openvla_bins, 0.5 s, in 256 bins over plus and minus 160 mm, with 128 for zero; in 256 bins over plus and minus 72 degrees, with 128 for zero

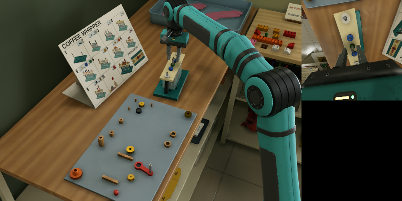R 98 -184 1455, -1 75 66, -95 -22 23, 29. Camera 980, 1 -75 -67

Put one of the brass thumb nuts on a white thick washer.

133 134 107 128 105 108 68
